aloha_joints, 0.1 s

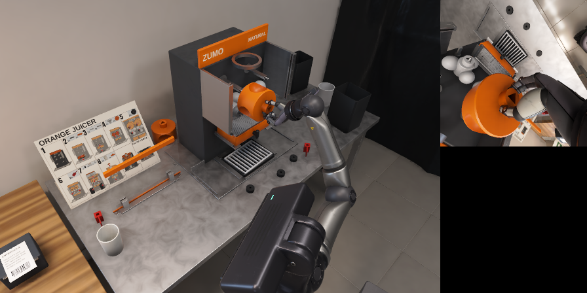R joints 148 92 85 87 83 92 3, 422 -539 1119, 98 -19 -2, -1 5 -100, 29, tips 13 19 104, 20 60 105, 5 59 105, -8 36 48. Torso joints 603. Base. Camera -15 281 1775, 46 -58 -68, -79 -62 0
[2.592, 1.606, 1.488, 1.512, 1.445, 1.599, 0.058, 0.35, 0.013, 0.019, 0.104, 0.020, 0.060, 0.105, 0.005, 0.059, 0.105, -0.008, 0.036, 0.048, 0.603, 0.000, 0.000, 0.000]

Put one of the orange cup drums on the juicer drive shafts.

[2.583, 1.581, 1.478, 1.487, 1.425, 1.566, 0.019, 0.17, 0.013, 0.046, 0.095, 0.018, 0.047, 0.102, 0.005, 0.045, 0.100, -0.008, 0.037, 0.047, 0.603, 0.000, 0.000, 0.000]
